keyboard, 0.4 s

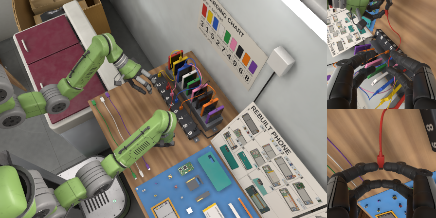R -30 1102 345, -7 100 2, 100 7 0, 7, tips 19 -12 131, 18 11 131, -18 6 129, -18 -6 129. L -77 958 534, 63 68 -36, -59 73 34, 27, tips 19 25 147, 18 -19 147, -18 -20 146, -18 19 146. Base. Camera 1172, -1 91 42, 100 2 0

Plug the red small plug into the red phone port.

R> d16 r39 w83 i18 q12 j3 x7 thumb 0 1 -1 index 0 -2 -2 middle 0 -3 -2 ring 0 1 -1 L> a9 r17 w4 i16 e3 l9 x2 thumb 0 -2 1 index 0 -5 1 middle 0 -4 1 ring 0 5 1
